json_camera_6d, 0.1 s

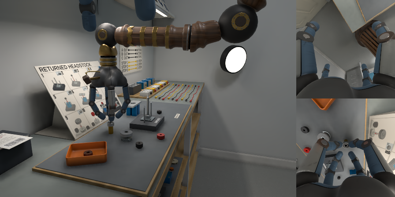R -140 59 772, 0 97 22, -28 -21 93, 34, tips 0 -27 179, 27 0 179, 0 27 179, -27 0 179. L -112 -102 231, 0 97 23, 14 -22 96, 195, tips 0 110 179, 110 0 179, 0 -110 179, -110 0 179. Base. Camera 322, 0 -97 -23
{"right": {"position": [-0.140, 0.059, 0.772], "rotation": [-0.959, 0.062, -0.276, -0.283, -0.215, 0.935], "gripper": 0.034, "thumb": [0.000, -0.027, 0.179], "index": [0.027, 0.000, 0.179], "middle": [0.000, 0.027, 0.179], "ring": [-0.027, 0.000, 0.179]}, "left": {"position": [-0.112, -0.102, 0.231], "rotation": [-0.989, -0.033, 0.141, 0.145, -0.223, 0.964], "gripper": 0.195, "thumb": [0.000, 0.110, 0.179], "index": [0.110, 0.000, 0.179], "middle": [0.000, -0.110, 0.179], "ring": [-0.110, 0.000, 0.179]}, "base": [0.000, 0.000, 0.000]}

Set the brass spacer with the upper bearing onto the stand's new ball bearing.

{"right": {"position": [-0.141, 0.076, 0.776], "rotation": [-0.959, 0.062, -0.276, -0.283, -0.215, 0.935], "gripper": 0.038, "thumb": [0.000, -0.029, 0.179], "index": [0.028, 0.000, 0.179], "middle": [0.000, 0.029, 0.179], "ring": [-0.029, 0.000, 0.179]}, "left": {"position": [-0.112, -0.102, 0.232], "rotation": [-0.989, -0.032, 0.141, 0.145, -0.223, 0.964], "gripper": 0.195, "thumb": [0.000, 0.110, 0.179], "index": [0.110, 0.000, 0.179], "middle": [0.000, -0.110, 0.179], "ring": [-0.110, 0.000, 0.179]}, "base": [0.000, 0.000, 0.000]}
